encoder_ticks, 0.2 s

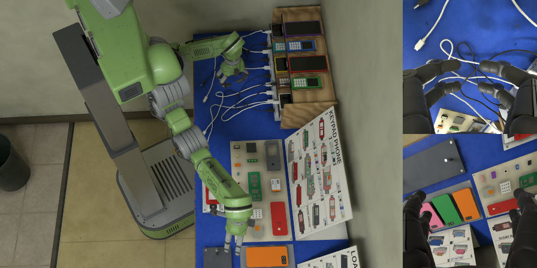R joints 88 -19 80 54 65 -153 -68, 98 -601 1006, 0 0 -100, 70 71 0, 126, tips 18 -74 147, 18 74 147, -18 74 147, -18 -74 147. L joints -32 -13 48 73 126 139 -28, 413 -9 901, 1 2 -100, 99 -11 1, 24, tips 18 20 131, 18 -20 131, -18 -20 131, -18 20 131. Torso joints 785. Base. Camera -124 -968 2527, 17 44 -88, 88 -47 -6
3044,1832,2961,2660,2785,303,1272,126,18,-74,147,18,74,147,-18,74,147,-18,-74,147,1680,1904,2593,2882,3476,3633,1733,24,18,20,131,18,-20,131,-18,-20,131,-18,20,131,785,0,0,2048

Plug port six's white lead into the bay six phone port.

3044,1831,2961,2660,2785,303,1272,126,18,-74,147,18,74,147,-18,74,147,-18,-74,147,1610,1845,2581,2927,3521,3578,1663,24,18,20,131,18,-20,131,-18,-20,131,-18,20,131,785,0,0,2048
